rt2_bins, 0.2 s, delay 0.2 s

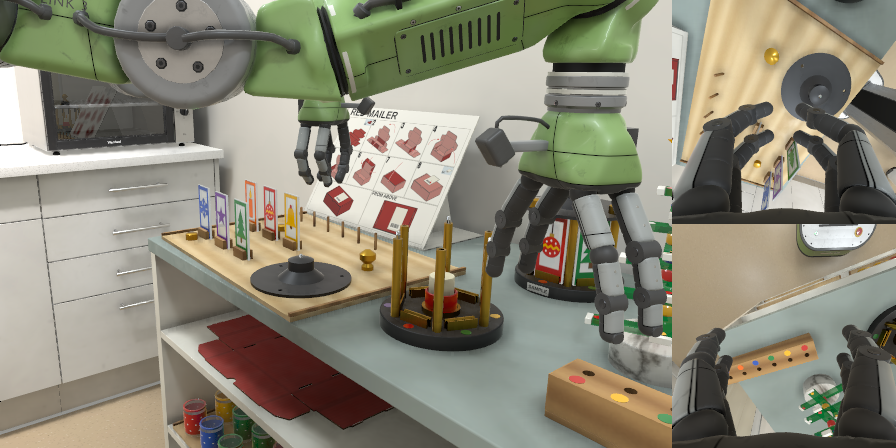R 485 -331 176, 0 0 -100, 0 100 0, 126, tips 18 -74 147, 18 74 147, -18 74 147, -18 -74 147. L 463 255 176, 0 -1 -100, -74 -67 0, 24, tips 18 20 147, 18 -20 147, -18 -20 146, -18 20 146. Base. Camera 145 -712 353, 32 91 -25, 94 -33 1

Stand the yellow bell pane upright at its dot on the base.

0 128 128 128 128 128 128 0 128 128 128 128 128 128 128 128 128 128 128 128 123 154 127 128 127 100 206 128 128 128 128 128 128 128 128 128 128 128 128 128 128 128
